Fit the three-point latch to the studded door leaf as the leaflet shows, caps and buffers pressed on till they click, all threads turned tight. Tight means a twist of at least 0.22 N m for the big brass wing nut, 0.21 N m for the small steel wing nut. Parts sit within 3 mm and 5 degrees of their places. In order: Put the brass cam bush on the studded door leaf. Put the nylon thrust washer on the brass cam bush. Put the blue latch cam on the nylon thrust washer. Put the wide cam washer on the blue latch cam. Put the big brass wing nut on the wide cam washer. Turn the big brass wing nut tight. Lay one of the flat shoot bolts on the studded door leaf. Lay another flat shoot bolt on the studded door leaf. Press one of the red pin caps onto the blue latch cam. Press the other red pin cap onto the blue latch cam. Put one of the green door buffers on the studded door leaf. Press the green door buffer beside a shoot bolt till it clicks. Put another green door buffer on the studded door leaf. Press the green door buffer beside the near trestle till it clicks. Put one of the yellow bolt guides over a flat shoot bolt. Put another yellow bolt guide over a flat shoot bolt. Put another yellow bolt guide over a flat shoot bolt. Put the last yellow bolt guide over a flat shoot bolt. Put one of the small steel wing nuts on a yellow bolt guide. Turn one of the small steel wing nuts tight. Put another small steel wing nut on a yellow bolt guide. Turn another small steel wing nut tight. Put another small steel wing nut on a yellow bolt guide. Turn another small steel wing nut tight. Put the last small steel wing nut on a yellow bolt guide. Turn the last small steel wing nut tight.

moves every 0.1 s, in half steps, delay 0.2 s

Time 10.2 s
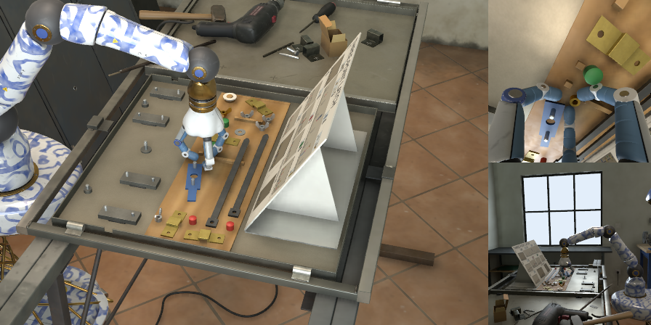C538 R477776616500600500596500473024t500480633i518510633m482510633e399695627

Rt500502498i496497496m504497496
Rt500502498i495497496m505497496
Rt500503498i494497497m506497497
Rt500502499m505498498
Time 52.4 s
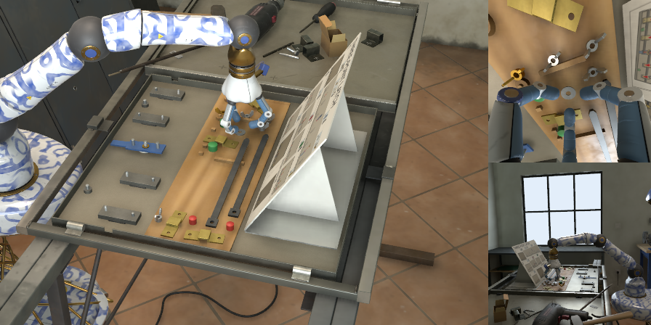C538 R498773645500600500542500409034t500475633i522513632m478513633e418710635

R500516500e500502490
hold
R500502500
hold
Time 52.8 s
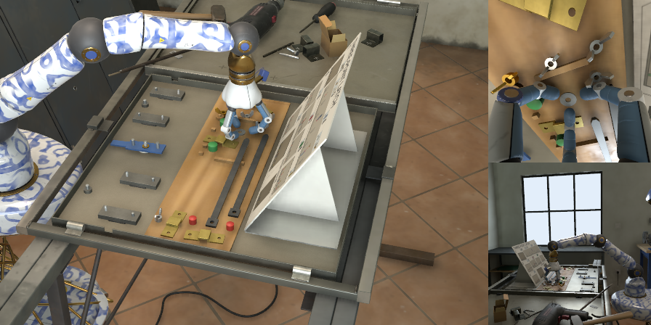C538 R498777645500600499542499409034t500475632i522513632m478512632e418710634

hold
Rt500506500i496498500m504498500
hold
R500502500i496498500
Rt500503500i496498500m504498500
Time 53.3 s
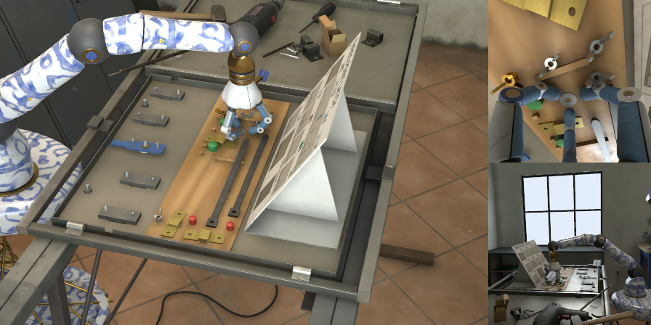C538 R498777645500600499542500409030t500478632i520512632m480512632e418710634

Ri496498501m504498501
Rt500503501i496498501m504498501
Rt500503500i496498500m504498500
Rt500499500i499499500m501499500
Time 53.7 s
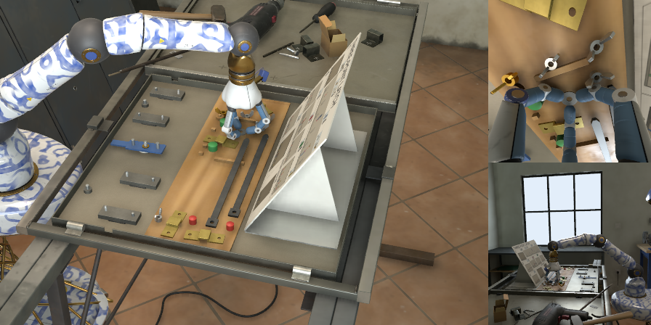C538 R498777645500600500542500409020t500482632i516509632m485509632e418710634

Rt500501498i496498497m503498497
R500502500t500502497i495497496m505497496
Rt500503498m504498497
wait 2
R500492500
R500486500
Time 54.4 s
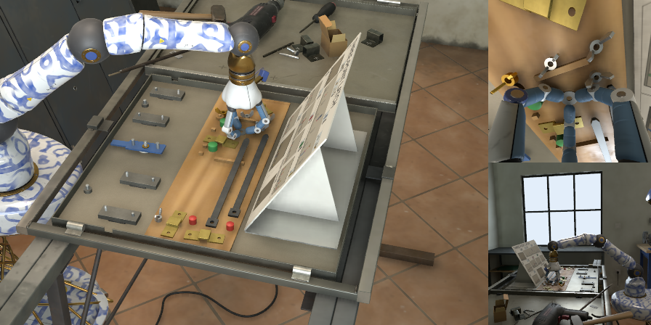C538 R499777645500600499542499409019t500482632i515509632m485509632e418710634

R500476500
R496468498
R482458495500498500500
R461456488500494500500
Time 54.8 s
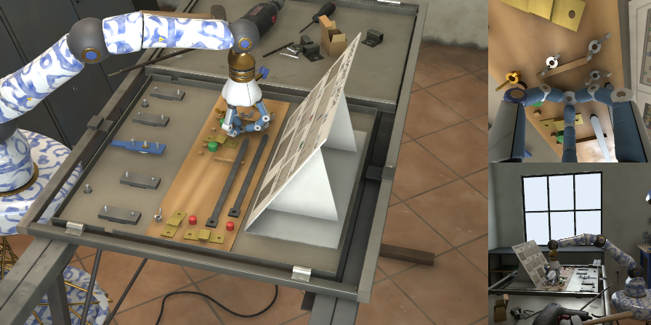C538 R499774645500600499542500409019t500482632i515509632m485508632e418710634

R437466481500490500500
R415482474500488500500
R392494467500486500500
R378498463500482502500
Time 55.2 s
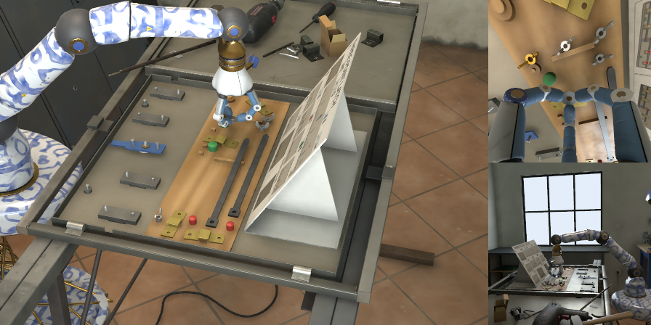C538 R491766643501600499545499411019t500482632i515509632m485509632e410703633

R372498464500482502500
R374498464500482502500
R384498465500482502500
R400500468500482502500
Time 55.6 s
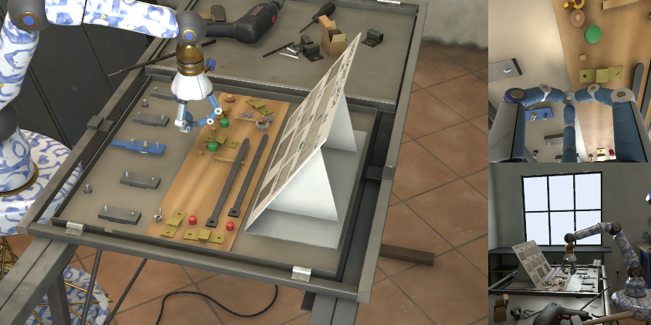C538 R464766634501600499557499418019t500482632i515509632m485508632e381686634

R425510475500484502500
R447518482500486504500
R474520491500488504500
R492516496500492502500
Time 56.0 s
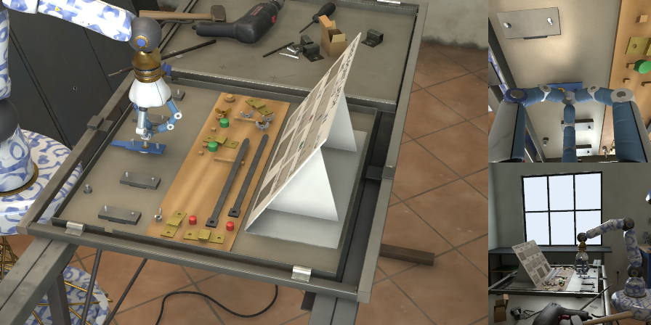C538 R445767629502600500566499425019t500482632i515509632m485509632e367682639

hold
R500502500
R500500500
hold
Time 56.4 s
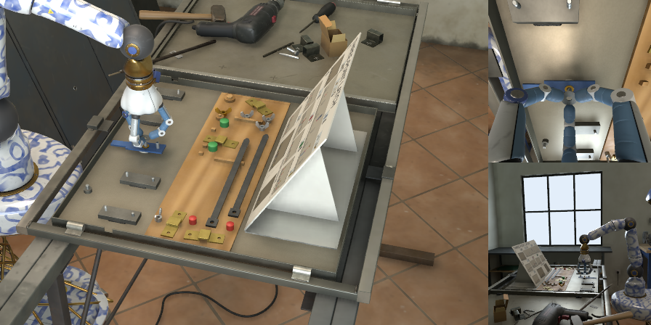C538 R443770628500600500570499428019t500482632i515509632m485509632e367682639

hold
R500502500
R502506502
R502508502
R500508502i496497498m505498498
R500506500
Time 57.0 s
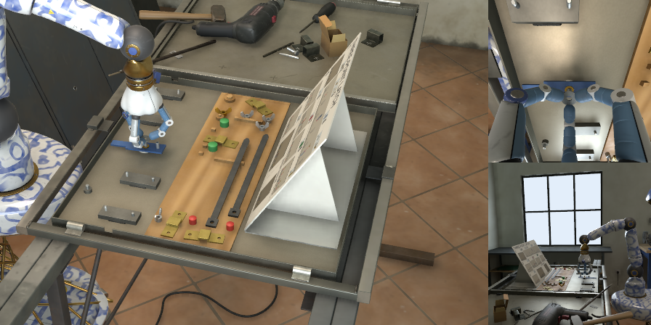C538 R443771628500600500570500428019t500482632i515509632m485509632e367682639

R500506500
R500508500
R500508500
R500508500
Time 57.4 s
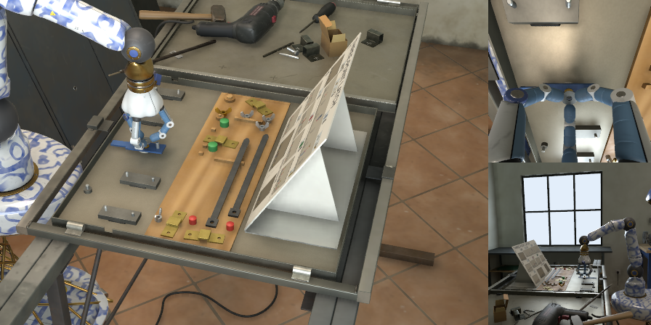C538 R443772628500600500570500428019t500482632i515509633m485509633e368682638

R500508500
R500508500
R500508500
R500506500
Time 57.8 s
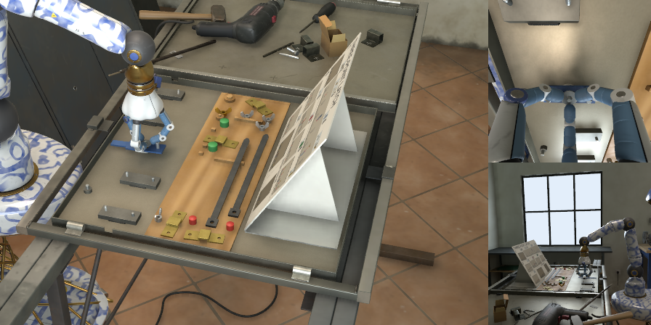C538 R443774628500600500570500428019t500482632i515508633m485509633e368683638

hold
hold
hold
Rt500501499i498499498m502499498
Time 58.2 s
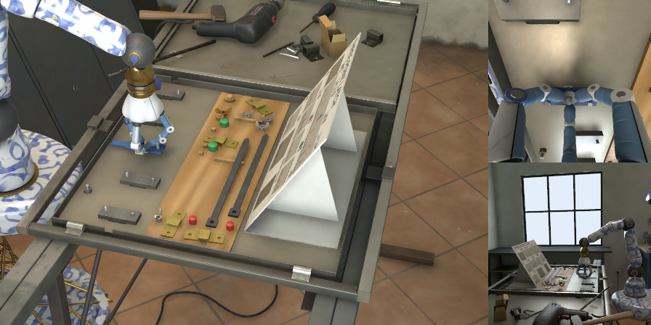C538 R443775628500600500570500428019t500482632i515508633m485509633e369683638

Rt500499500i499500500m501500500
Ri501501500m499501500
Rt500498500i502501500m498501500
Rt500497500i503502500m497501500
Rt500495500i506503500m494503500
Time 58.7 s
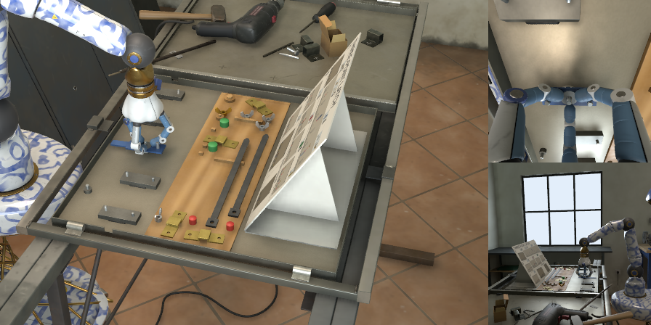C538 R443775628500600500570500428020t500481632i515509633m485509633e369683638

hold
Ri503502500
hold
hold
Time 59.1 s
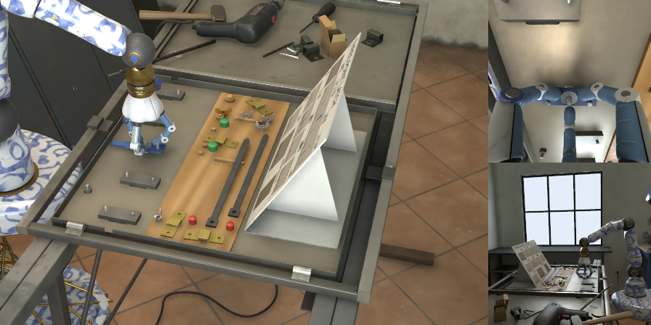C538 R443775628500600500570500428032t500476632i521512633m480512633e369683638

hold
hold
hold
hold
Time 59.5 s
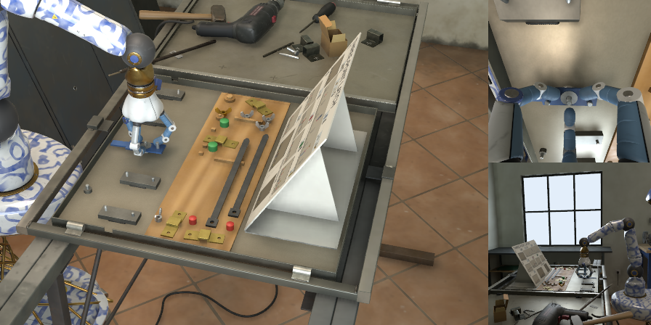C538 R443775628500600500570500428033t500476632i521512633m479512633e369683638

hold
hold
hold
hold
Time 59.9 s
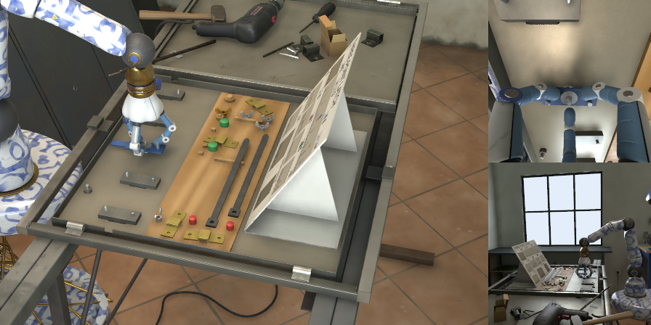C538 R443775628500600500570500428033t500476632i521512633m479512633e369683638

hold
hold
hold
hold
